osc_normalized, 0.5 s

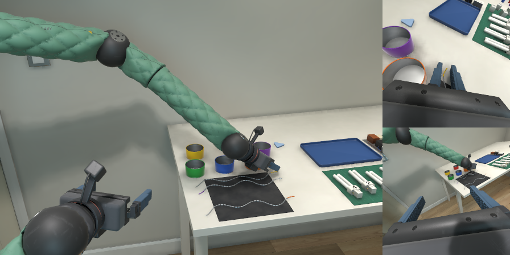R 605 -76 1060, 30 91 -27, 95 -32 -3, 110. L 1072 393 807, 73 32 -60, 40 -92 0, 20. Camera 712 -689 1467, 6 91 -41, 100 -8 -3

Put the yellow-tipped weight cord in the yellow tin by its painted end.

[0.000, 0.000, 0.000, 0.000, 0.000, 0.000, -1.00, -0.013, 0.007, -0.055, 0.000, 0.000, 0.000, 0.64]
